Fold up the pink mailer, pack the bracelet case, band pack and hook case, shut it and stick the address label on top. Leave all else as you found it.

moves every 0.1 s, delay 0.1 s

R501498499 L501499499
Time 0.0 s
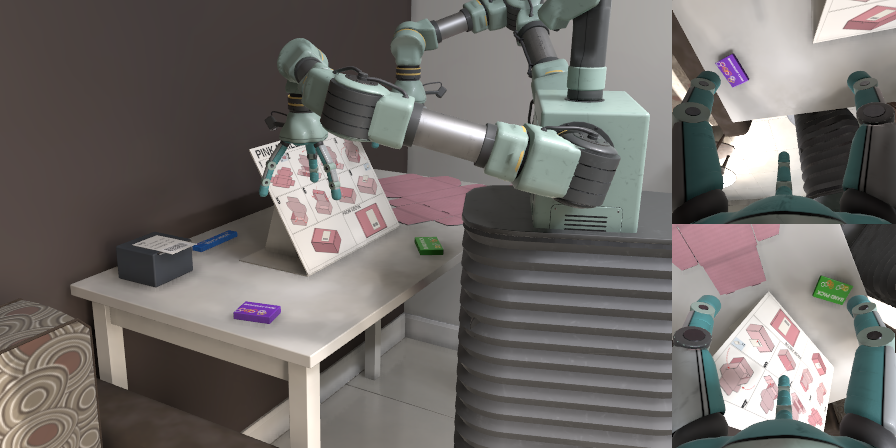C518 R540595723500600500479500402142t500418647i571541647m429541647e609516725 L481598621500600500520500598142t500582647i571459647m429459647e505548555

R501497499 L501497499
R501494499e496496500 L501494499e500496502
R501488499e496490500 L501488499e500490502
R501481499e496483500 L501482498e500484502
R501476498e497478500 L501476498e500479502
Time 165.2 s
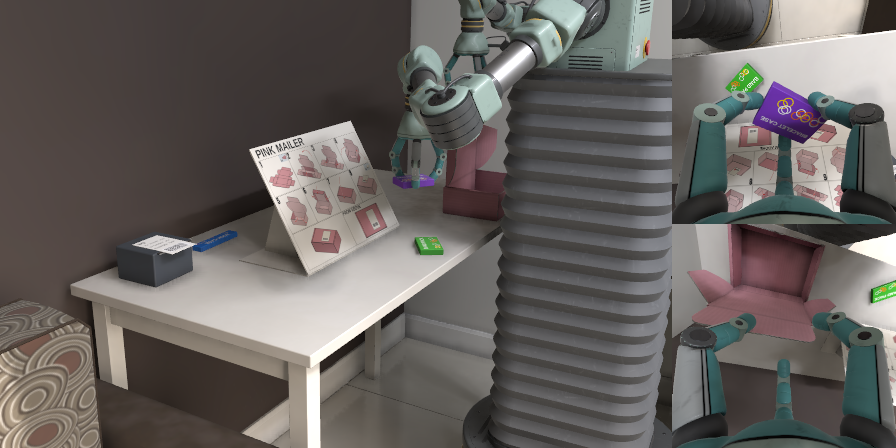C518 R589571780500600500425500434073t500456647i539522647m461522646e634531826 L544605667500600500485500401059t500539646i531484646m467482646e550560598

B481438520
L499500498 B483443518
B486452515
B489463511
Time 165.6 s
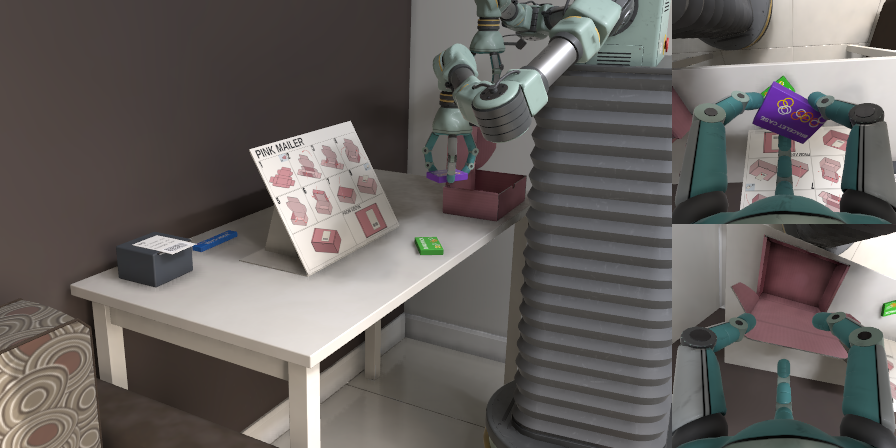C518 R602571794500600500429500430073t500456647i539522647m461522646e644531843 L563605679500600500491500400059t500539646i531484646m467482646e574560610

B492476508
hold
hold
hold
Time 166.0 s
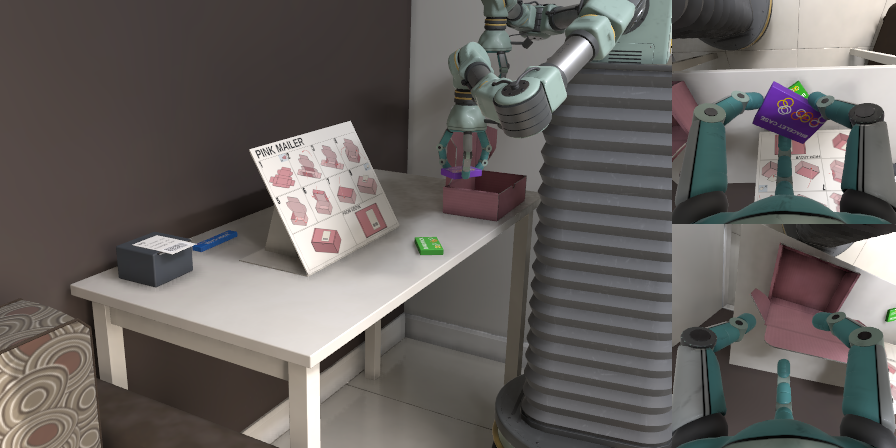C518 R606571800500600499430499428073t500456647i539522647m461522646e648531851 L570604685500600499493499400059t500539646i531484646m467482646e585560616

hold
hold
hold
hold
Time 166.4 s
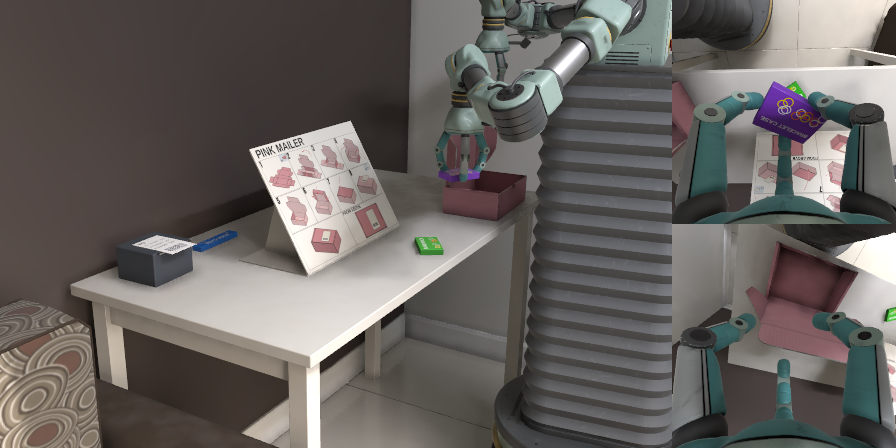C518 R605571798500600500430500428073t500456647i539522647m461522646e648531851 L569605683500600500493500400059t500539646i531484646m467482646e584560616

hold
hold
hold
hold
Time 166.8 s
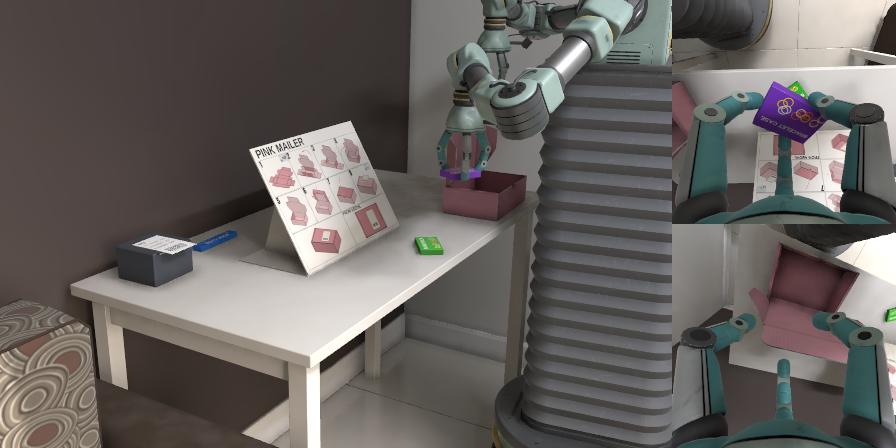C518 R606571799500600500430500428073t500456647i539522647m461522646e648531851 L569605684500600500493500400059t500539646i531484646m467482646e584560616

hold
hold
R518500514 L502476502500498500500
R534503526 L501455504500496500500
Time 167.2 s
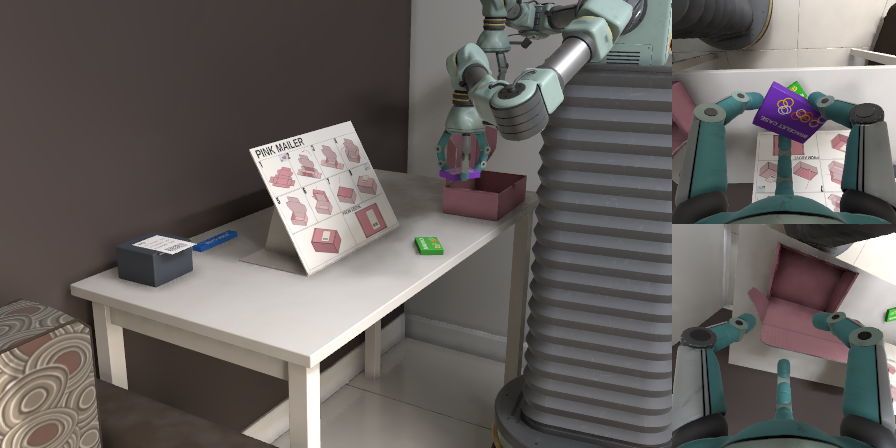C518 R606571799500600500430500428073t500456647i539522647m461522646e648531851 L569605683500600500493500400059t500539646i531484646m467482646e584560616

R547509535 L499437508500493501500
R548517535e565516516 L500437513500492500500e465454515
R542528530 L498442522500492500500e464461524
R534538524 L496450531500492499500e462460534
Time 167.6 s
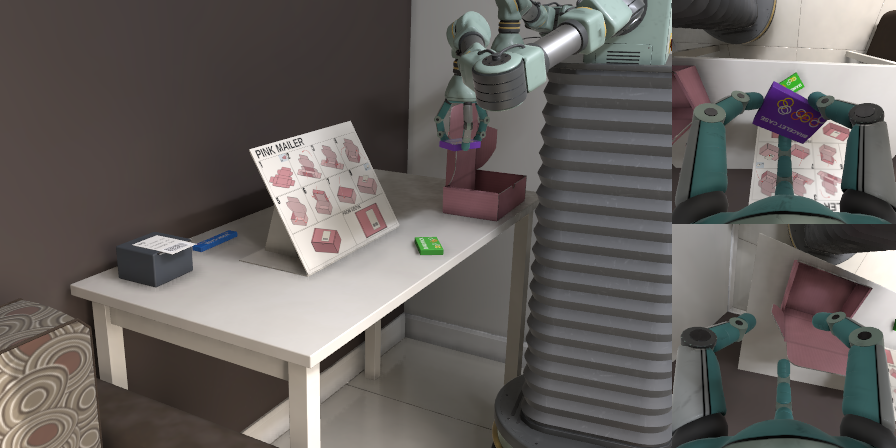C518 R620575810500600500430500428073t500456647i539522647m461522646e665533857 L569586686499600500501500400059t500539646i531484646m467482646e575546618

R525547517 L494460542500491500500e461464545
R517554512 L496470550500491500500
R510559507 L501480557500492500500
R506558503 L508488560500492500500
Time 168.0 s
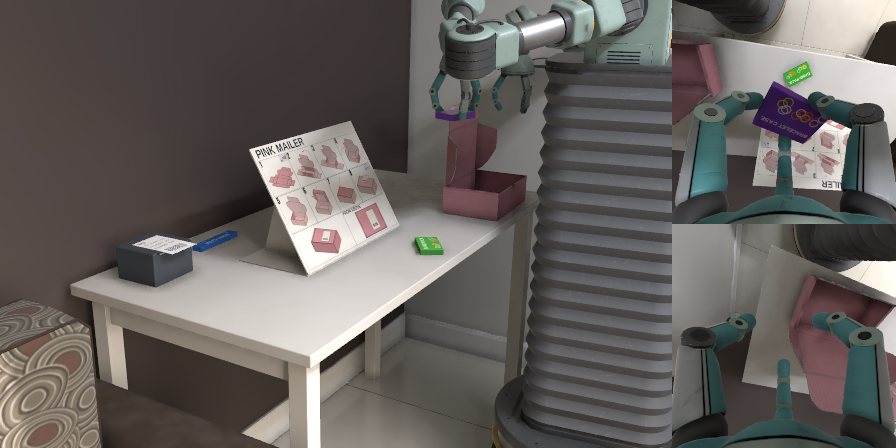C518 R628591816500600500430500428073t500456647i539522647m461522646e683544857 L567573701500600500511500401059t500539646i531484646m467482646e562534631

R504542500 L515495561500493500500e478494569
L521498561501493500500e483496568
L526502560501493500500e488501568
R501499499 L528506558501493500500e494503569
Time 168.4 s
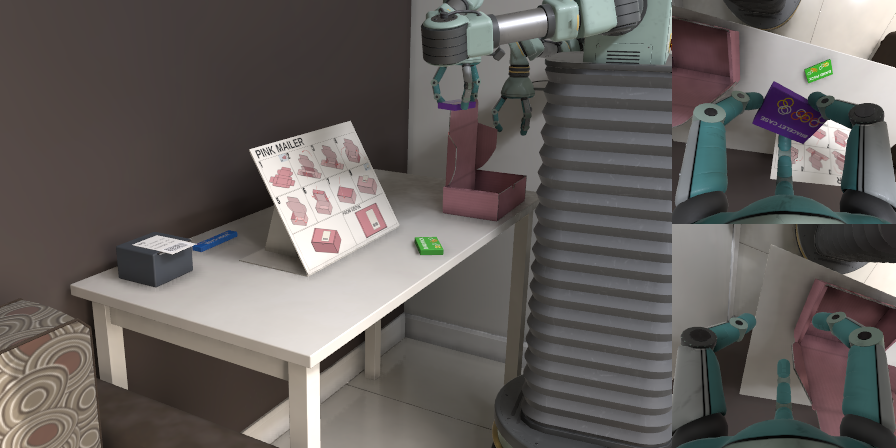C518 R629605816500600500430500428073t500456647i539522647m461522646e688553853 L572571722500600499519499402059t500539646i531484646m467482646e553530654

L529512555501493500500e499508565
L529518552501493500500e504515560
L527527548501492500500e509524554
L525536543501492500500e514534548
